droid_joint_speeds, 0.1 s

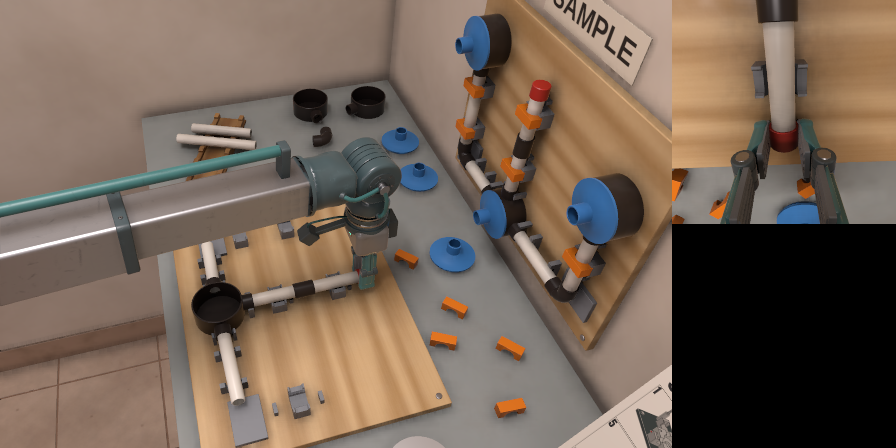R joints -9 86 205 207 0 -85 9, 912 133 892, 1 1 -100, 0 100 1, 24. Torso joints 696. Base. Camera 682 -455 1662, 20 66 -72, 96 -28 1

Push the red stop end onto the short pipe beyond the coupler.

[0.00, -0.01, -0.018, -0.018, 0.00, 0.01, 0.00, 0.86, 0.000, 0.000, 0.000, 0.00]
